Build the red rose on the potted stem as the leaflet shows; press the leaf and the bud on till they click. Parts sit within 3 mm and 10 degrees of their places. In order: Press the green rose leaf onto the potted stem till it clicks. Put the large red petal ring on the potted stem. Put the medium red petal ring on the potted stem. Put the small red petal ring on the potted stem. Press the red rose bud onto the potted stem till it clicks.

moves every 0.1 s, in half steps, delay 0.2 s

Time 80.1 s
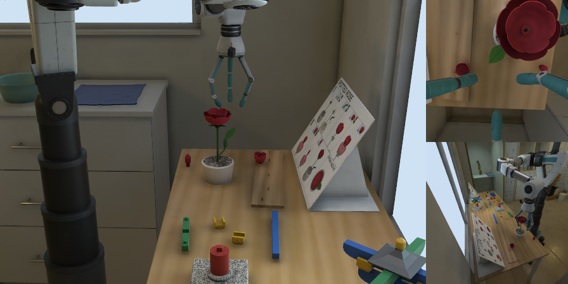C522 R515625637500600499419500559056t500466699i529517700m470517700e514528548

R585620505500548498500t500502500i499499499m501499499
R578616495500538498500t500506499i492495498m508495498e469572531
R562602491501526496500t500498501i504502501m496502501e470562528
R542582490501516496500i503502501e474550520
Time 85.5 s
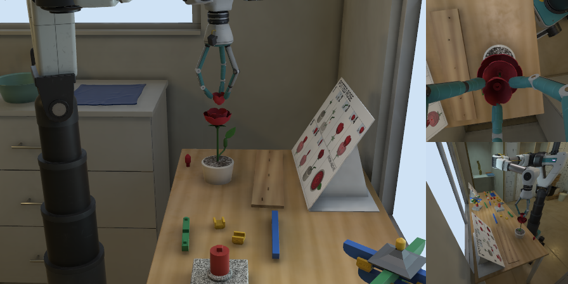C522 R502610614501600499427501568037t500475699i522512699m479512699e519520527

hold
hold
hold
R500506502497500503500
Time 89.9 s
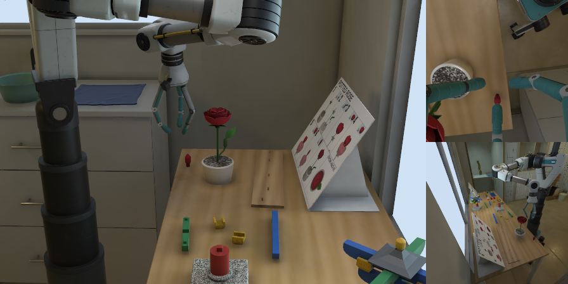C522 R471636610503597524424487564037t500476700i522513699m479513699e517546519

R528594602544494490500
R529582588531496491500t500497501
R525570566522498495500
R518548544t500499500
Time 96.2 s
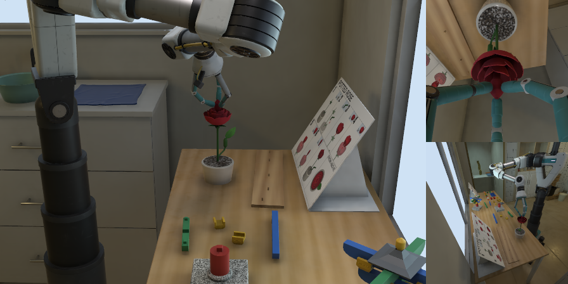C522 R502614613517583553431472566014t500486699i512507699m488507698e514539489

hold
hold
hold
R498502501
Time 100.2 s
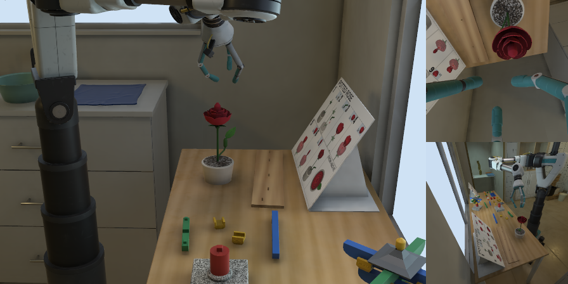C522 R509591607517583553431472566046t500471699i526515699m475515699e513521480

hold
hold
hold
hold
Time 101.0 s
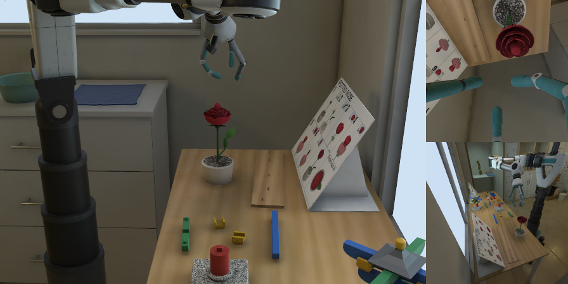C522 R510590607517583553431472566046t500470699i526515699m475515699e513520480

hold
hold
hold
hold
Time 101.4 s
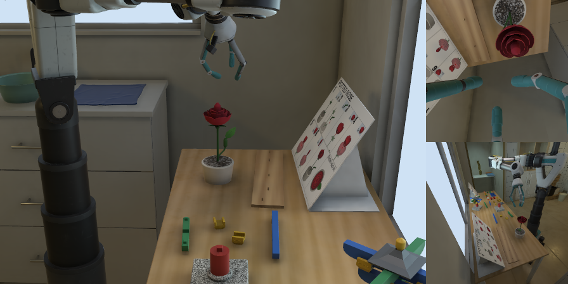C522 R510590607517583553431472566046t500471699i526515699m475515699e513520480

done
